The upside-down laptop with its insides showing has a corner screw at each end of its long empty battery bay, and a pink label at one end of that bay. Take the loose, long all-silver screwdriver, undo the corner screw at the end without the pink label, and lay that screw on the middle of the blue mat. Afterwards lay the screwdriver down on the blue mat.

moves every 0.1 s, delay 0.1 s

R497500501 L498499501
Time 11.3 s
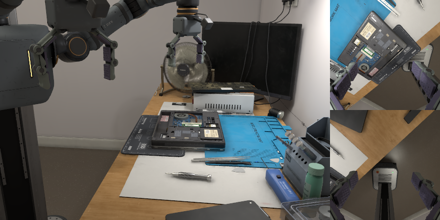C517 R459532381500600500422500437106e390498419 L513541491500600500422500437106e466494557

R497498501e501501499 L498497501
R497493501e501496499 L498493501e500492498
R497486501e501489499 L499486500e500485498
R497479501e501482499 L498479500e500478498
R497473501e502481498 L498472500e499471498
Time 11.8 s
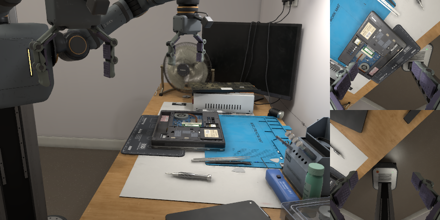C517 R459529381499600500422500437106e390495419 L513539491500600500422500437106e466490557

R497467501e505487495 L498466501e498466497
R497467501e504486495 L499465501e498465497
R497467501e503481496 L499466500e499466497
R497469501e501476498 L498468500e499468497
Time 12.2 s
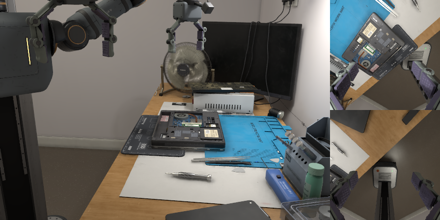C517 R459520381500600500422500437106e391490418 L513529491500600500422500437106e465482557

R497470501e501473500 L498470501e500469498
R497470501e501473500 L498469501e500469498
R497471501e500471500 L498470501e500470498
R497471501e500471500 L498470500e500469498
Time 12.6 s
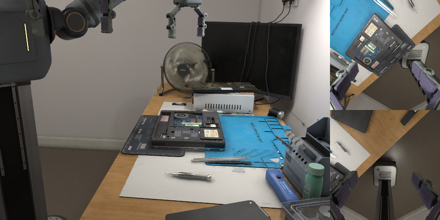C517 R459508381500600500422500437106e391479417 L513518491500600500422500437106e465469557

R497471501e500471500 L498470500e500470498
R497470501e500472500 L498470500e500470498
R497470501e500472500 L498469501e500470498
R497471501e500471500 L498470501e500470498
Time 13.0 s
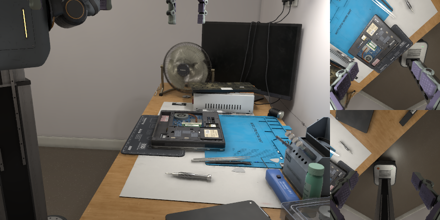C517 R459499381500600500422500437106e391469417 L513508491500600500422500437106e465459557

R497474501e498464503 L498473501e502473499
R497480501e496461505 L498479500e503479500
R496487501e497472504 L498487500
Re499488502
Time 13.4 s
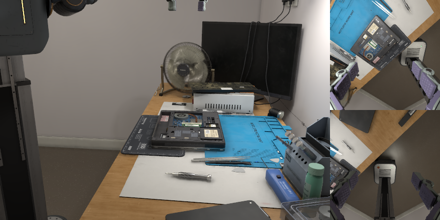C517 R459491381500600500422500437106e391459418 L513500491500600500422500437106e466453557

hold
hold
R497499501
R498500501500499499500 L498498501
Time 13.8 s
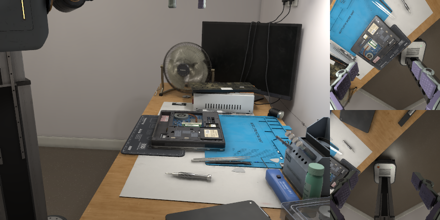C517 R459490381499600500422500437106e390456419 L513499491500600500422500437106e466451557

R501503501502498497500
R506507499504495494500
R511512497507493491500e504525485
R515517495509490488500e504536482
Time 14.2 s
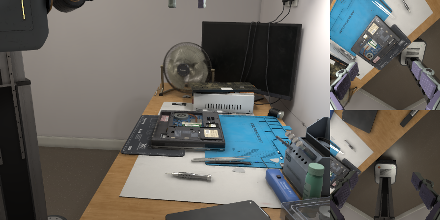C517 R460491381502600502424503436106e390456418 L513499491500600500422500437106e466451557

R518523494510487485500e504545479
R519527493510485481500
R517529493511484478500
R513531492510484476500
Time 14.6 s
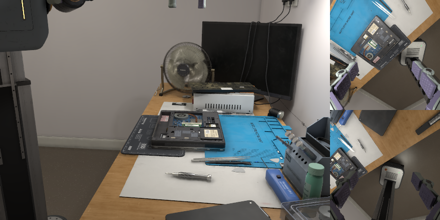C517 R468499379519597516438525426106e392475409 L513499491500600500422500437106e466451557

R509533492509484474500
R503535492507484472500
R494538491506489474500
R483542488506497478500
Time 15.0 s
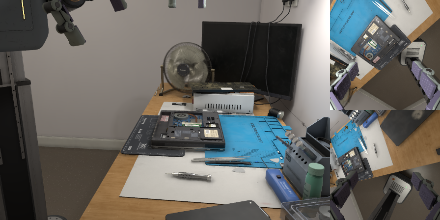C517 R471511376542585531463548420106e388499404 L513499491500600500422500437106e466451558

R473546485507506484500
R464550485509512490500
R460550488509514495500
R458547493509514498500
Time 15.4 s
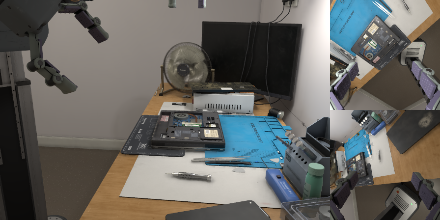C517 R464524371558574535469559425106e381519404 L513499491500600500422500437106e466452558

R460541498508513499500
R463535502507511499500
R468528505505508500500
R474522505504506501500
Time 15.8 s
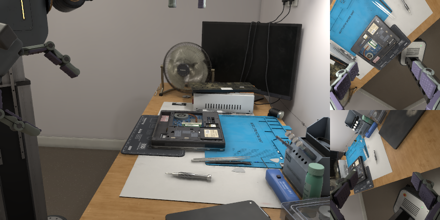C517 R451539370565569532460566437106e368537407 L513499491500600500422500437106e466452557

R481514505
R488508503
R494503502501501500500
hold
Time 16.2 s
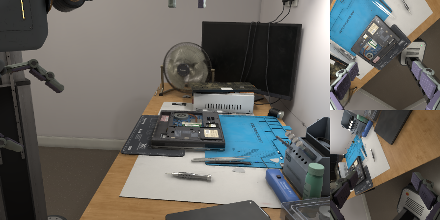C517 R444545371566569530456568441106e361544410 L513499491500600500422500437106e466451557

hold
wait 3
R498498500
R497498500
hold
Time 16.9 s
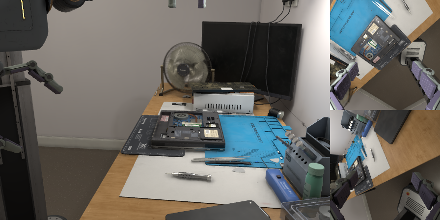C517 R444546371566568530456568442106e360544410 L513499491500600500422500437106e466451557

hold
hold
R499506500500500500460 L503501502499499499460
R499513501500500500460 L510505504498497498460
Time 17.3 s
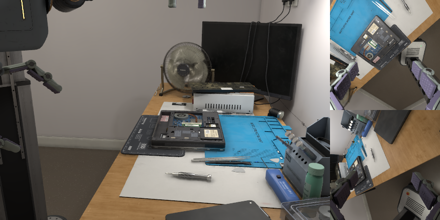C517 R444545371566568530456568442106e360544410 L513499491500600500422500437106e466451557

R499522501500499500460 L521512507496494496460
R499526501500499500460 L531519509494491495500
R499527501500500500460 L539529509492488495460
R499523501500500500460 L545537508492486495460
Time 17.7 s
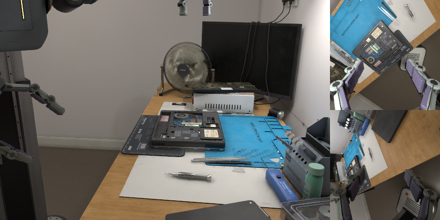C517 R444554372566568531456568442069e359546412 L522504493504600494428499430075e471465560

R499514500499500500467 L544546504492484495467e521572495
L541551500493483496500e516567491
R498502500 L535556495494483497500e514571484
L529559491496483499500
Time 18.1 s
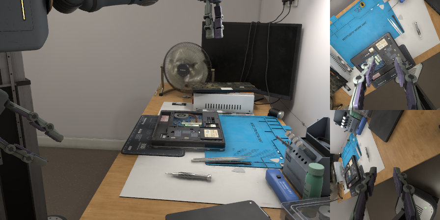C517 R444558371566569530456568441036e358547413 L537521494510599486442494419042e477488558

L522561486497484500500
L516562480498485501500
L509561474499486502500
L502560469499487502500
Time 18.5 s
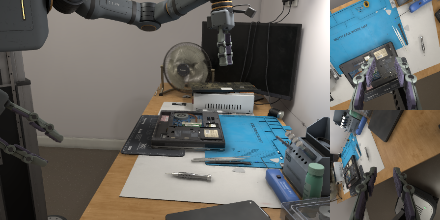C517 R444558372566569530456568441036e358547414 L544542488510598485458490410042e479511547

L495558464500488503500
L490555461501490503500
L485552458503491503500
L481548455503492503500
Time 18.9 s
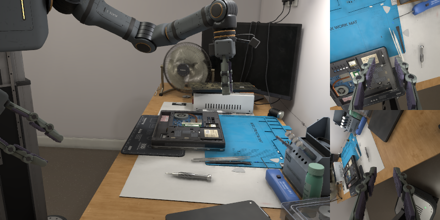C517 R444558372566569530456568441036e358547414 L543561476508599487470490405042e477527532

L476544452504493504500
L472539451504495504500
L467535449504496503500
L465531449504497503500
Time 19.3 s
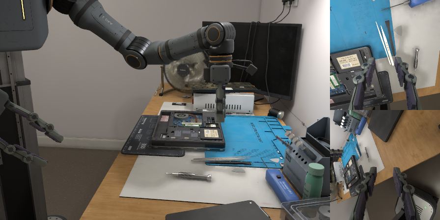C517 R444558372566569530456568441036e358547414 L534576459504600492477493403042e471537515

L462526448504497502500
L460521449505498502500
L461516453505499501500
L465512459504500501500
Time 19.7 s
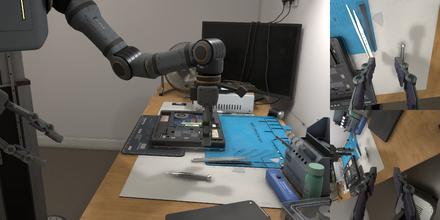C517 R444558372566569530456568441036e358547414 L524584444501600497480497402042e465541502

L473508469503500501500
L480505479
L489502489
hold
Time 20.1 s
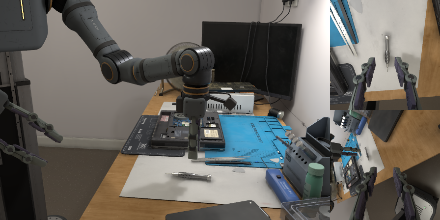C517 R444558371566569530456568441036e358547414 L515587433500600501480501402042e458543490

L498499499
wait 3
L499498501
L498497501
hold
